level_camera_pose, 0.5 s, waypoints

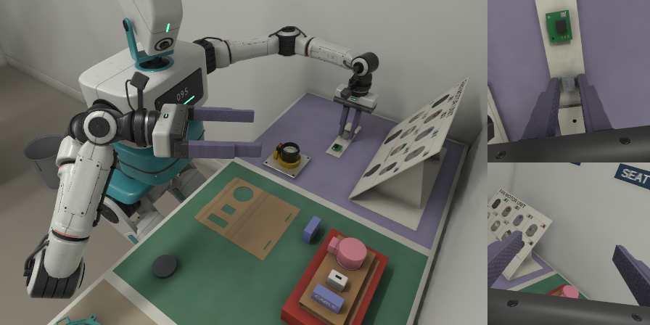R 15 365 482, 100 7 5, 6 -19 -98, 128. L 366 704 922, 0 100 0, -82 0 58, 25. Base. Camera 1531, 0 68 74, 100 -1 0
R504591371600507505506481402128 L592676480500600500418500558025 B500500500

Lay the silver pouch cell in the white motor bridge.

L591669480502600500418502558012
